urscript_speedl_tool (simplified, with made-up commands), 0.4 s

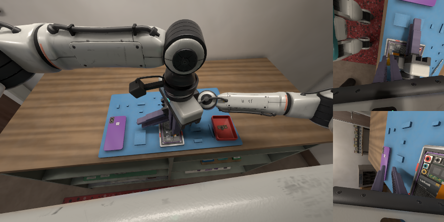R -96 437 255, -90 44 -7, 44 90 4, 20. L 26 361 191, 0 100 0, -40 0 92, 10. Base. Head -8 54. Camera 492, 0 81 58, 100 0 0

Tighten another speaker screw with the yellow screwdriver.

right: speedl(in_tool([0.000, 0.000, 0.000, 0.00, 0.00, 0.00]), a=5)
right: rq_move(215)
left: speedl(in_tool([-0.002, -0.003, -0.012, 0.00, 0.00, -0.82]), a=5)
left: rq_move(255)
set_base([0.000, 0.000, 0.000])
set_head([0.00, 0.00])
